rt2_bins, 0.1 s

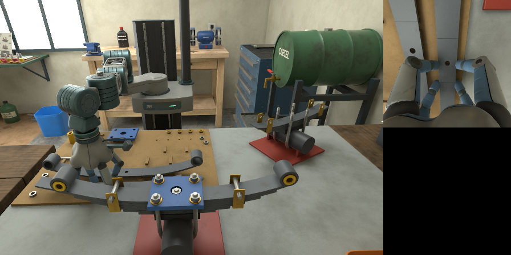R 692 -90 30, -1 0 -100, 70 -71 0, 54, tips 0 -35 156, 37 0 157, 0 37 157, -35 0 156. Base. Camera 1218 165 487, -89 2 -46, 3 100 -2

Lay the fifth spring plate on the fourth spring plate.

0 128 128 134 128 128 128 193 128 128 128 128 128 128 128 128 128 128 128 128 128 128 128
